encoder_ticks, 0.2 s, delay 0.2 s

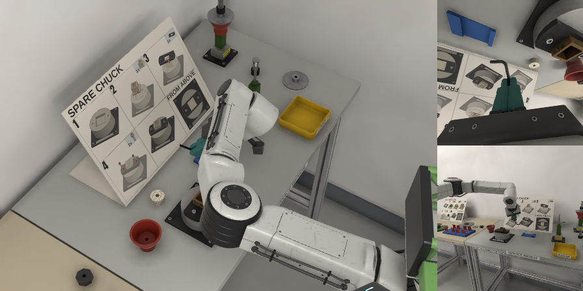R joints 3 100 99 88 -60 -80 -108, 826 -393 133, 64 -7 -77, -13 97 -19, 4. Torso joints 348. Base. Camera 614 553 1320, 11 -63 -77, -99 -17 0
2083,3185,3170,3050,1364,1142,820,4,348,0,0,2048

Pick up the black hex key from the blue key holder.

2096,3292,3284,3124,1364,1132,1195,0,348,0,0,2048
